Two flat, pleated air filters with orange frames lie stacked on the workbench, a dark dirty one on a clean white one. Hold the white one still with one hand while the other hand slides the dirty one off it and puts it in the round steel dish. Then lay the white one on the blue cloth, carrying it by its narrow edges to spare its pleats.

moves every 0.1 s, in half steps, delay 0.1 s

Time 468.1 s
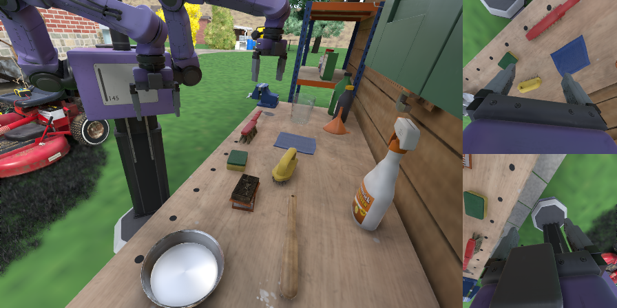C530 R445552397500600500408500460094e364477408 L530532451500600500592500540094e447469463

hold
R500504500 L500504500
R500516500e500516500 L500516500e500516500
R500532500e500534500 L500534500e500534500
R500550500e500548500 L500550500e500548500
R500560500e502552496 L500560500e501552498
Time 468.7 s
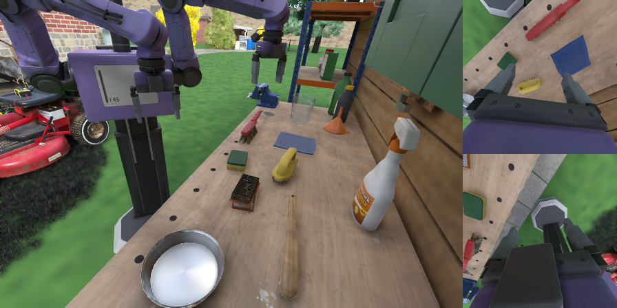C530 R445555397500600500408500460094e364480408 L530535451500600500592500540094e447471463

R500558500e501552498 L500558500e501550498
R500554500e501550498 L500554500e500550500
R500548500e500548500 L500546500e500548500
R499546502e500548500 L498546499e500548500
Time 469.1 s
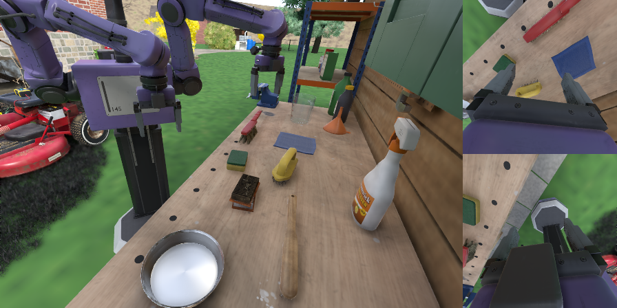C530 R445566397500600500408500460094e364492407 L530547451500600500592500540094e447483463

R499546502e500548500 L498546499e500548500
R500546500e500548500 L500548500e500548500
R500542500e499546502 L500542500e499548502
R500530500e498542504 L500530500e498544504
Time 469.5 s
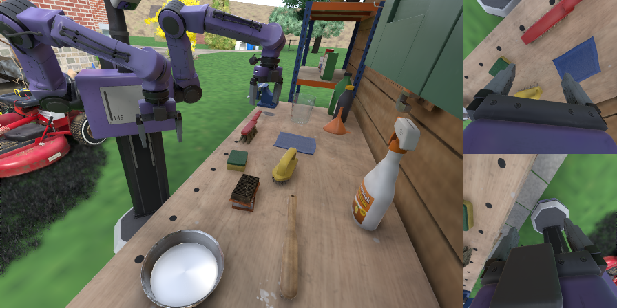C530 R445574397500600500408500460094e364498407 L530555451500600500592500540094e447490463

Re498524504
hold
R498500499
L499502502
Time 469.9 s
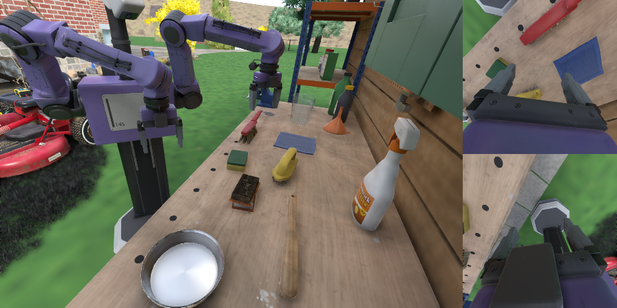C530 R445577397500600500408500460094e364504408 L530558451500600500592500540094e447495464

hold
hold
R507502495500504496460 L498502495499494502486
R517504489500508491460 L496504487500488504500
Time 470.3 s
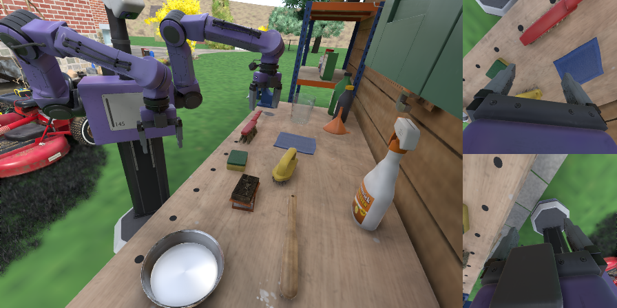C530 R445578397500600500408500460094e364504408 L530559451500600500592500540094e447495464

R530508477500514482460 L493510474501478507500
R543512466501518476482 L490514463501470512500
R553514458501522471500 L488516458500462513500
R558512454500524469500e503518477 L487516455500458513500
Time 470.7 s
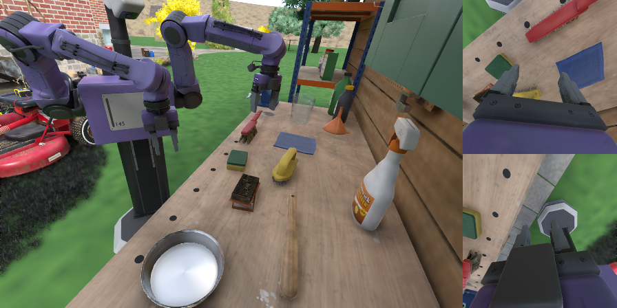C530 R450579393509600500406509467044e364505405 L528560447496600500586504551080e449496462

R561512453501526467500e504518479 L486518452500458513500
R561512453502528465500 L486516452499458515500
R560512450501528464500 L486518452499456515500
R560512450501528464500 L487516451499456515500e519510485
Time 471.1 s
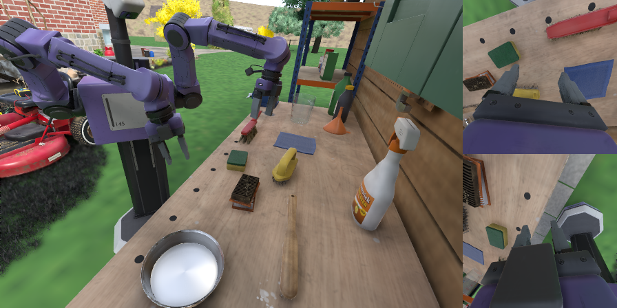C530 R462582384531595498406531485044e365510400 L526563438486599497566511574080e453498458

R560510450501526464500 L487518451499458515500e517512484
R560512450502526465500 L487516451499458515500
R560510450501528467500 L486518452499458515500
R560510450500528466500 L489516452499458515500
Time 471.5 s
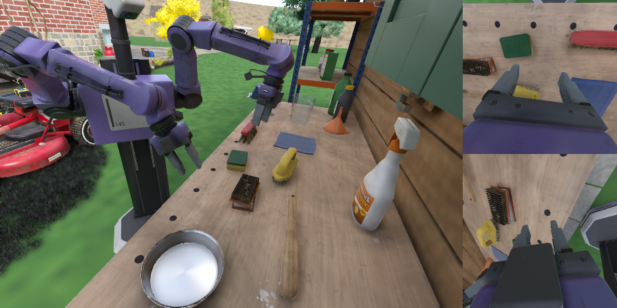C530 R472584376548587492412548498044e366514397 L524566430479598493545516588080e456499456

R560510450500528466500e527518500 L489516452500458513500
R557510451501526464500e531518505 L487516451500456513500
R558508449501526464500e537518508 L487516451498456512500
R555508450501526464500 L487516451499458515500
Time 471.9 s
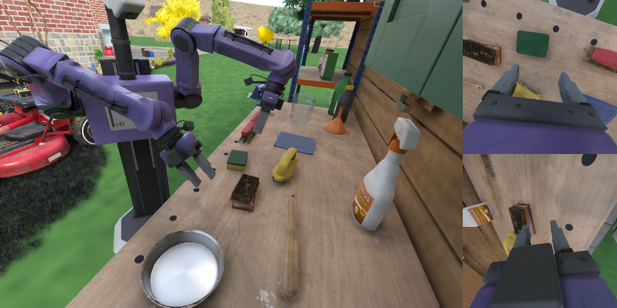C530 R484586366565574482427567515044e373519397 L521570419473595485514519597080e459501454

R555508450501526467500 L489516452499458515500
R549508453500526470500 L490516450499458515500e508510489
R539506464499520477500 L490516450499458515500e504512488
R525502477499514484500 L490516450499458515500e502512488
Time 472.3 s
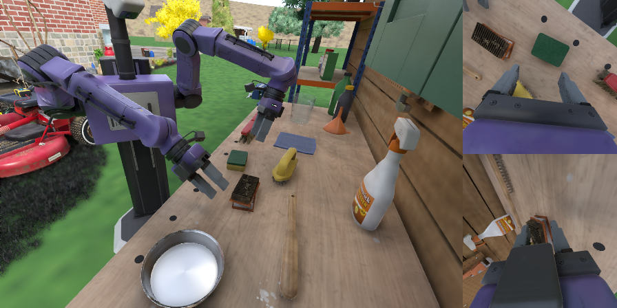C530 R493587358574562473443578525044e379522399 L520573411469593478489520597080e460502453

R513500489500506491500 L489516452500456513500
L490514450498456512500
R501500498499500497500 L490514450500458513500
L490516450499458515500
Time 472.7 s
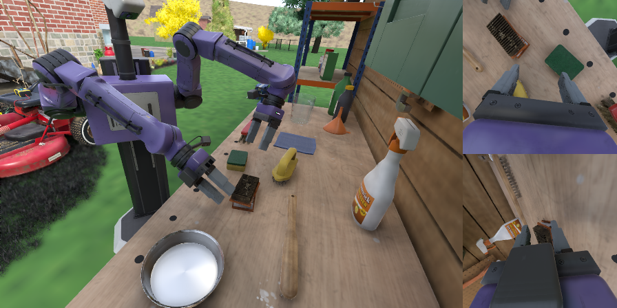C530 R496588355576556468451582528044e383524401 L518576401469589468458517589080e461504450

L490516450499458515500
L492516451499456515500e492510485
L492516451500458513500
L492516451500458513500
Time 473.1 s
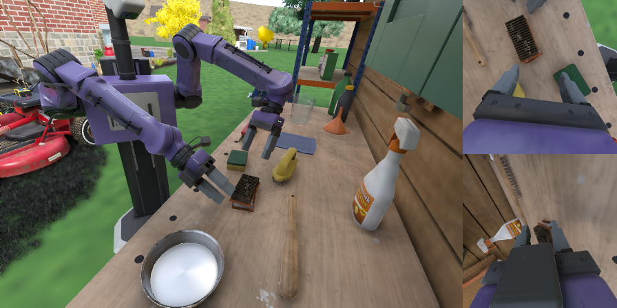C530 R496588355577556468451583528044e383524401 L516578393470587460437513576080e461505449

L492516451498458512500e497502496
L492516451497456514500e499500502
L493514453499458515500
L494512456500462513500
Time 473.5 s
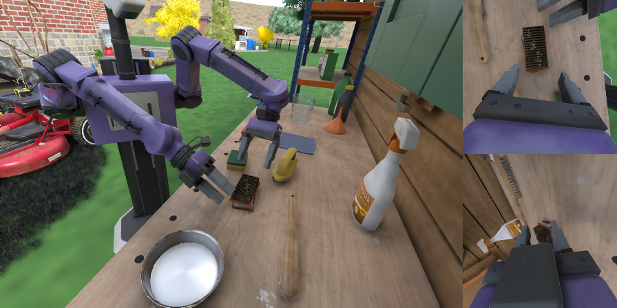C530 R496588354577556468451583528044e383524401 L515582384474584452417506556080e460506447

L495510466500470509500e498500499
L495508475499480506500e503496504
L499504488498488504500e504496505
Le501498503
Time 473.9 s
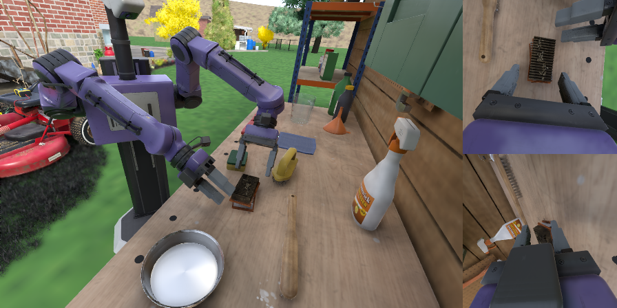C530 R496588354577556468451583528044e383524401 L514584376479582447407500537080e460507447

L500500500
hold
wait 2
R498498495
R500500491500502500500
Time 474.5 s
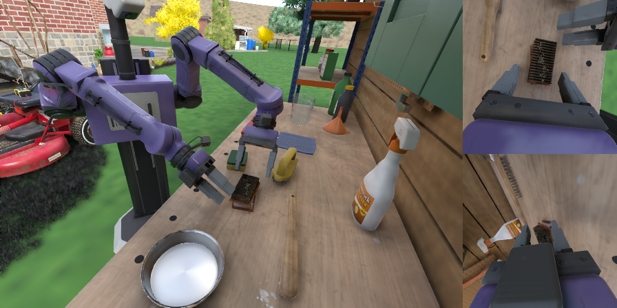C530 R496588355577556468451583528044e383524401 L514584376479582446407500536080e460507447

R513510489
R525522491
R531526492 L496506495
R529522492 L489516490500502500486e503500499
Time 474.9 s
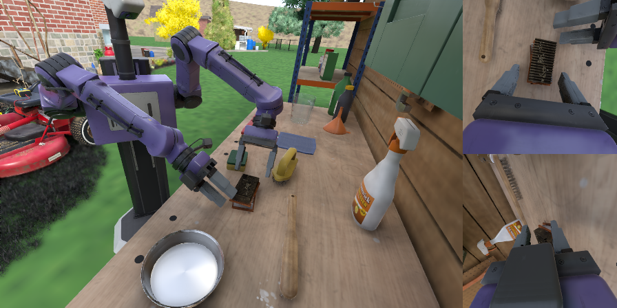C530 R498589353576556468452583528044e384527400 L514584376479582446407500536080e460507447

R521518495 L487528486e505506496
R513514498 L489536487
R507510499 L493532492
R504512500 L496524495
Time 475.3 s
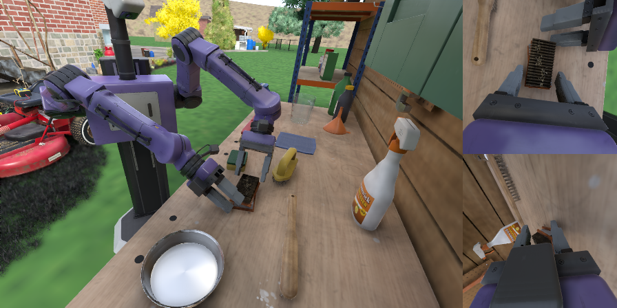C530 R502593352576556468452583528043e387533399 L512588374479582447407500537066e461508446

hold
hold
hold
hold
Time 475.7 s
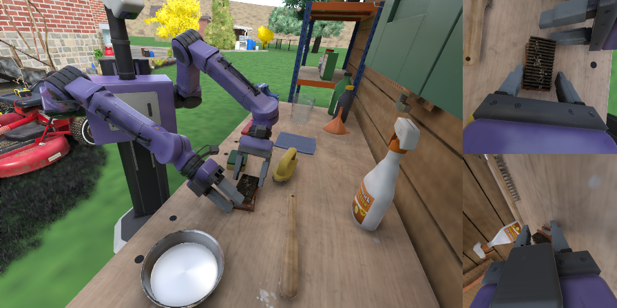C530 R502593352577555468452583528042e388534399 L511591374479582446407500537066e461509445

hold
L504504497
L506504497
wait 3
L501502498500500500482
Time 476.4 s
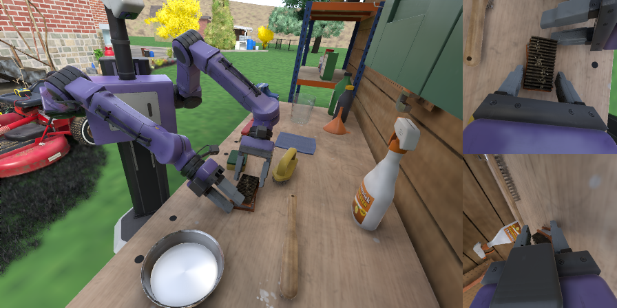C530 R503593352577555468452583528042e388534399 L512591374479582446407500537066e462509445

hold
hold
hold
hold
L506502497502500501495
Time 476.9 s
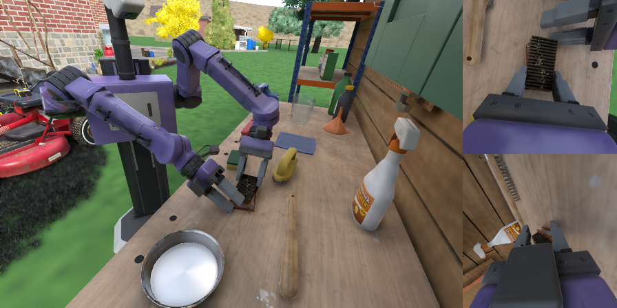C530 R503593352577555468452583528042e388534399 L512591374479582446407500537052e461509445

L512502495
L521502486
L526502475
L530502455
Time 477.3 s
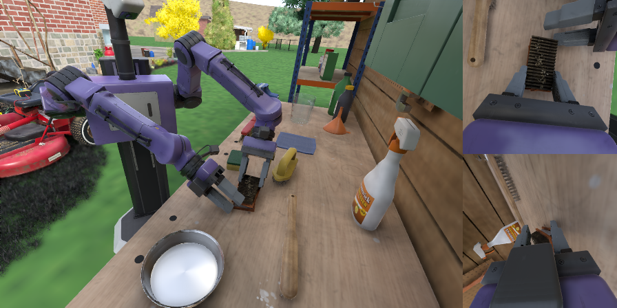C530 R503593352577555468452583528042e388534399 L514591372479582447407500537051e463510444

L531502437
L529500423
L527494417e532552469
L519472424498498499500e522542475
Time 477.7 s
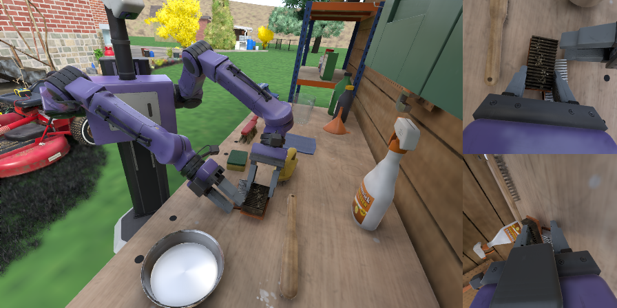C530 R503593352577555468452583528042e388534399 L519591361478582448407499537051e470516441

L510446438e514526487
L498412456498498499500
L490392472498496499500
L482384477
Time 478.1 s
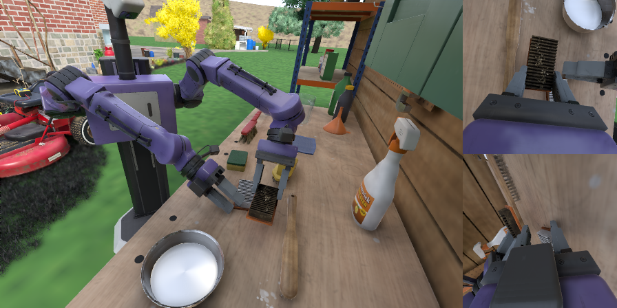C530 R503593352577555468452583528042e388534399 L520580350479582447407500536051e473522438

L473394475
L453422460500498500500
L436450444
L417476430499496502500e469524473
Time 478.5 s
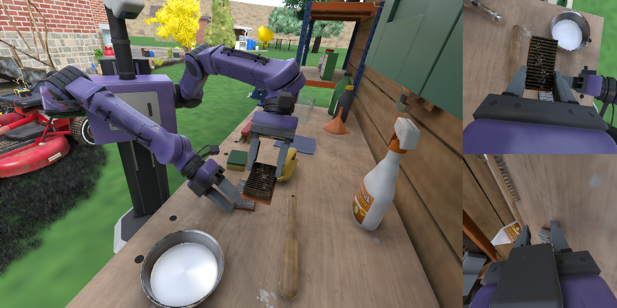C530 R503593352577555468452583528042e388534399 L514562345481582446406500534051e472518439

L407494422e467534467
L406510422e471542465
L411524424500498500500
L421548432500498500500
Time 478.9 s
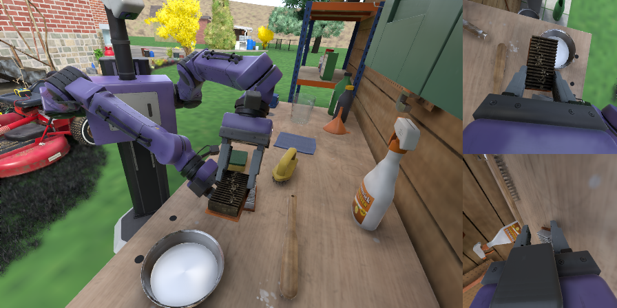C530 R503593352577555468452583528042e388534399 L497561331481582446405500532051e466524434

L429570438500496500500
L438586445
L445588454
L459572465
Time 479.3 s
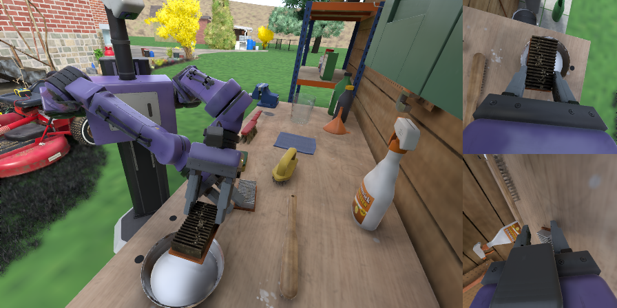C530 R503593352577555468452583528042e388534399 L484574320483582446405500531051e463534428

L473550475499498502500
L487526486
hold
hold
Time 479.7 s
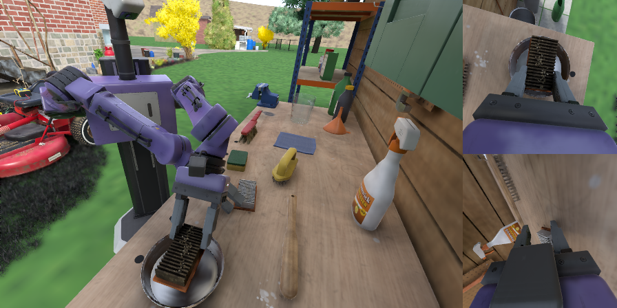C530 R503593352577555468452583528042e388534399 L479582316483582446405500530051e462541426

hold
L503508499
L503516499
L500530500
L500540500
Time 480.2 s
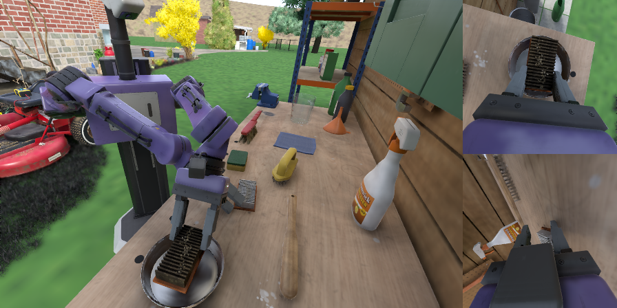C530 R503593352577555468452583528042e388534399 L479583316483582446405500530051e462541426

L500542500
L501536498
L501526498
L501514498
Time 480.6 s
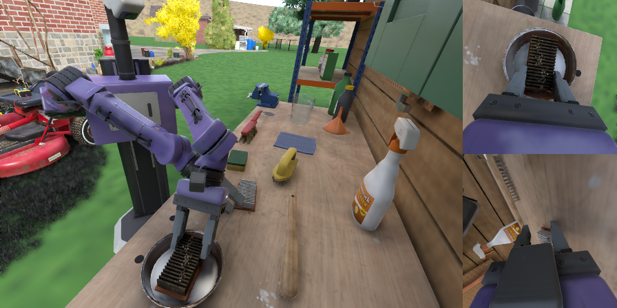C530 R503593352577555468452583528042e388534399 L478590316483582446405500530051e460542425

L502508501
L504504502500500500500
hold
L504504500
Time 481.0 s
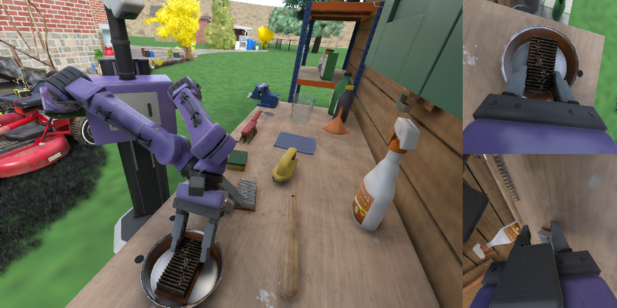C530 R503593352577555468452583528043e388534399 L478592316483582445405500530051e459542425

hold
hold
L503504499500500500511
hold
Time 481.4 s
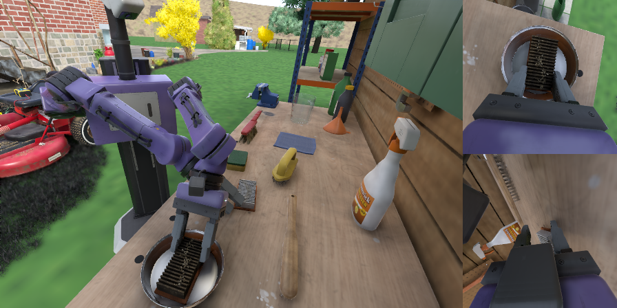C530 R503593352577555468452583528043e388534399 L478592316483582445405500530051e460542425

hold
hold
L503502499
hold
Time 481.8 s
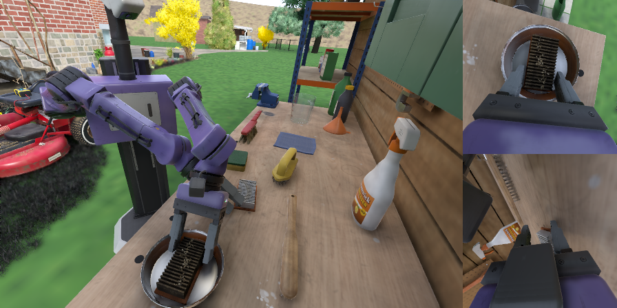C530 R503593352577555468452583528043e388534399 L478592316483582445405500530062e459542425

L502498501
L502492501
L503480504
L511460510
R500504500 L520442517503500499522
